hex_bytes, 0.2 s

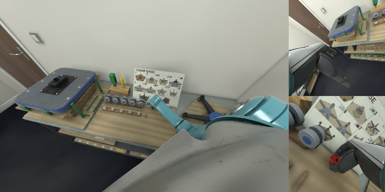R 76 661 481, -1 100 1, 20 -1 98, 31, tips 15 24 124, 21 68 125, 4 71 125. L -538 371 -36, 0 100 0, 56 0 -83, 96, tips 15 12 123, 21 -106 124, 4 -106 125. Base. Head -34 48. Camera 720, 0 74 67, 100 0 0

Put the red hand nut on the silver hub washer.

5807D0703800800800D568008008008087F27F7800800800800800800800800800000800800800800800800800800800800800800800800
